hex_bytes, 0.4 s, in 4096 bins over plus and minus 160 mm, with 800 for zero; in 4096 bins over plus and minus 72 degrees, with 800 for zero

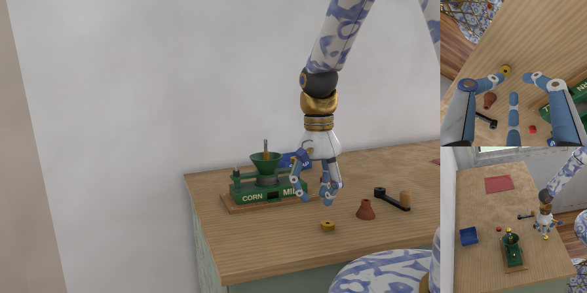R 194 293 690, 0 100 0, -41 0 91, 37, tips 0 -27 146, 23 13 147, -23 14 147. Base. Camera 369, -2 23 97, 100 8 0

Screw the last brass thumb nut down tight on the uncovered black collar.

7BF75E9007FC7F4664BC1800800800800800800800800800800800800
